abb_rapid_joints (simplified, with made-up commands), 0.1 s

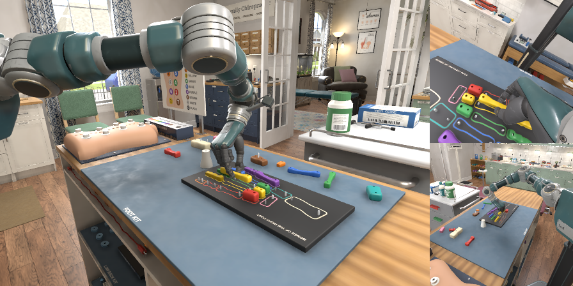R joints 51 101 -78 88 109 -102 -142, 183 -561 70, -19 -16 -97, -66 75 0, 1, tips 15 35 124, 16 58 125, 6 45 63, -10 43 56, -22 41 51. Torso joints 722. Base. Camera -478 -523 362, 95 2 -30, 1 -100 -4
MoveAbsJ [51.2,101.4,-78.5,88.4,108.8,-101.9,-142.2], v10, fine, tool0;
g_MoveTo 1.2;
Set_thumb [15.1,35.3,124.1];
Set_index [16.1,58.3,125.3];
Set_middle [6.3,44.7,62.9];
Set_ring [-10.1,42.8,56.4];
Set_little [-21.7,41.5,51.3];
Set_torso [722.5];
Set_base [0.0,0.0,0.0];

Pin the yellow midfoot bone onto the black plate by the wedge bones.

MoveAbsJ [50.2,100.5,-79.5,87.9,107.2,-100.4,-144.4], v150, fine, tool0;
g_MoveTo 0.2;
Set_thumb [16.2,47.2,120.6];
Set_index [17.6,46.4,120.9];
Set_middle [6.2,44.4,63.1];
Set_ring [-10.2,43.0,56.2];
Set_little [-21.3,41.5,51.8];
